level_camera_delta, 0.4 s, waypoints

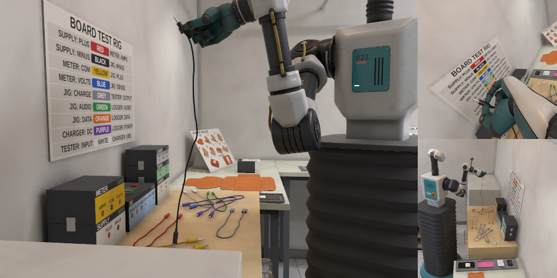R -65 -185 842, -87 40 -27, -30 0 95, 0, tips 19 34 106, 20 54 109, 6 45 63, -10 43 56, -22 42 51. Base. Camera 1198, 0 8 100, 100 1 0

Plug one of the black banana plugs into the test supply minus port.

R532527594500525500501t501510495i500490493m500500499r500500500l501499500 B500500500
